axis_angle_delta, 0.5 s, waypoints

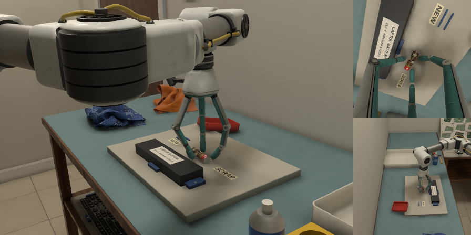R 405 -493 36, 0 0 -100, 90 -44 0, 43, tips 0 -28 199, 24 14 200, -24 14 200. Base. Camera -209 -922 372, 73 60 -31, 62 -78 -5

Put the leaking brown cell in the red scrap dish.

position: 0.0 0.0 -0.1; gripper: 2.8; thumb: 0.0 0.8 0.0; index: -0.7 -0.4 0.0; middle: 0.7 -0.5 0.0
base: 0.0 0.0 0.0
